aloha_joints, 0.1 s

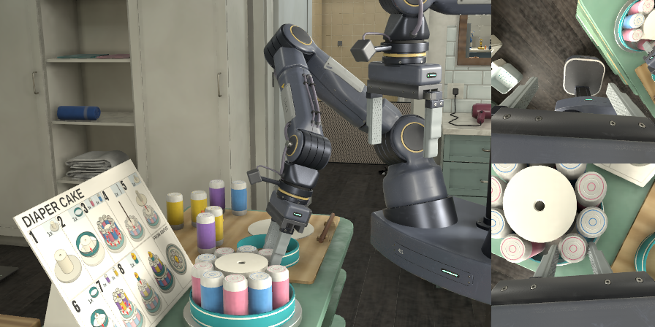R joints 16 42 40 117 -84 55 96, 465 -139 102, 33 -10 -94, -29 -96 0, 47. L joints -23 13 -1 85 -18 91 24, 416 162 375, 0 0 -100, 0 -100 0, 110. Torso joints 576. Base. Camera 1102 884 576, -48 -85 -23, -87 50 -2
[-0.410, 0.219, -0.017, 1.481, -0.319, 1.580, 0.412, 1.00, 0.283, 0.737, 0.704, 2.038, -1.470, 0.953, 1.667, 0.43, 0.576, 0.000, 0.000, 0.000]

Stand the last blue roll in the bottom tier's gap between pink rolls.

[-0.410, 0.219, -0.017, 1.482, -0.319, 1.579, 0.413, 1.00, 0.284, 0.709, 0.722, 2.035, -1.431, 0.963, 1.639, 0.43, 0.576, 0.000, 0.000, 0.000]
